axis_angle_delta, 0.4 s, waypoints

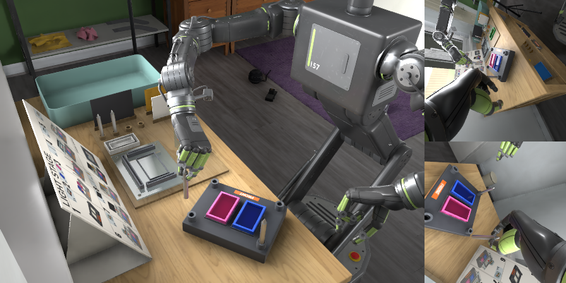R 603 37 953, 44 7 -90, -14 99 1, 1, tips 15 34 124, 16 56 125, 7 45 63, -10 43 56, -22 42 51. L 419 362 934, 51 4 -86, -9 100 0, 12, tips 15 -28 124, 15 -65 125, 6 -43 74, -10 -40 66, -21 -39 60. Base. Camera 948 610 1567, -47 -64 -62, -81 59 1

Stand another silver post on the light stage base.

right position: 0.3 2.5 -2.3; rotation: -0.16 0.12 0.98 0.5; gripper: 0.0; thumb: 0.1 1.1 -0.4; index: 0.2 -1.1 -0.4; middle: 0.0 0.0 0.0; ring: 0.0 0.0 0.0; little: 0.0 0.0 0.0
left position: 0.0 -0.1 0.0; rotation: -0.71 -0.68 -0.16 0.1; gripper: 1.2; thumb: 0.0 0.0 0.0; index: 0.0 0.0 0.0; middle: 0.0 0.0 -0.1; ring: 0.0 0.0 0.0; little: 0.0 0.0 0.0
base: 0.0 0.1 0.0
